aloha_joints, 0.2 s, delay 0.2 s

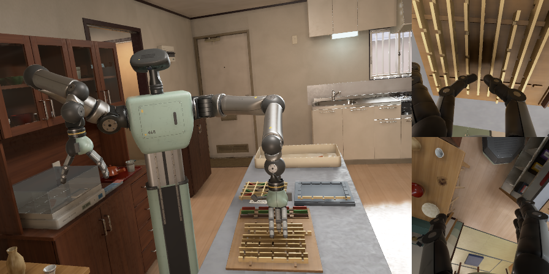R joints -22 134 30 120 -68 34 57, 445 -327 356, 0 0 -100, 0 100 0, 126, tips 0 -75 145, 23 74 147, 0 74 147, -23 74 147. L joints 92 46 -115 81 -63 3 100, 590 343 78, 6 -2 -100, -90 44 -7, 11, tips 0 15 145, 23 -103 129, 0 -14 147, -23 -102 129. Torso joints 829. Base. Camera 1659 -128 687, -96 20 -20, 23 97 -11
[1.599, 0.802, -2.005, 1.420, -1.097, 0.058, 1.748, 0.09, 0.000, 0.015, 0.145, 0.023, -0.103, 0.129, 0.000, -0.014, 0.147, -0.023, -0.102, 0.129, -0.393, 2.334, 0.530, 2.095, -1.182, 0.589, 0.998, 1.00, 0.000, -0.075, 0.145, 0.023, 0.074, 0.147, 0.000, 0.074, 0.147, -0.023, 0.074, 0.147, 0.829, 0.000, 0.000, 0.000]

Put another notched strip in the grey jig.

[1.542, 0.450, -1.973, 1.019, -1.158, 0.180, 1.743, 0.08, 0.000, 0.015, 0.144, 0.023, -0.102, 0.130, 0.000, -0.013, 0.147, -0.023, -0.103, 0.130, -0.391, 2.333, 0.530, 2.097, -1.183, 0.589, 0.999, 1.00, 0.000, -0.075, 0.145, 0.023, 0.074, 0.147, 0.000, 0.074, 0.147, -0.023, 0.074, 0.147, 0.829, 0.000, 0.000, 0.000]
